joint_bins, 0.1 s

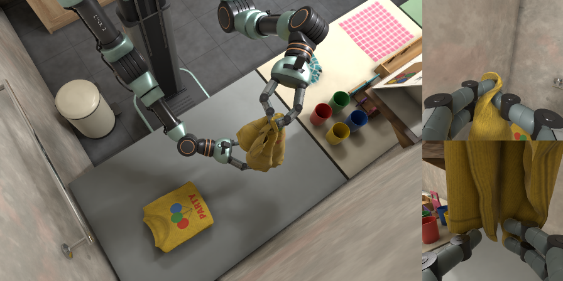R joints 20 -7 45 101 -45 -30, 640 5 175, 66 74 -9, 75 -67 0, 24, tips 0 -21 146, 12 21 147, -12 21 147. L joints 35 -14 99 43 -76 50, 657 -22 551, 56 -80 -20, -82 -57 0, 0, tips 0 5 143, 12 -5 146, -12 -9 146. Torso joints 874. Base. Camera 801 -300 1197, -27 19 -94, 56 83 1

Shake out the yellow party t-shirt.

128 128 128 128 128 128 50 128 128 128 128 128 128 128 128 128 128 128 128 128 128 128 0 128 128 128 128 128 128 128 128 128 128 128 128 128
